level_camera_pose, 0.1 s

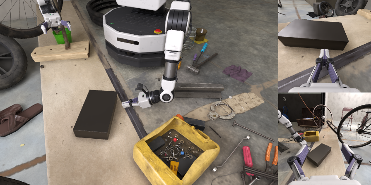R -368 360 784, 50 7 -86, -86 -7 -50, 96. L -58 665 599, -91 40 3, 3 -1 100, 0. Camera 713, 1 69 72, 100 -2 0
R408590446550507414414493450096 L485666400409540503503499600000

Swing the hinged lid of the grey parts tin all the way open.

L484667400409540503503499600000
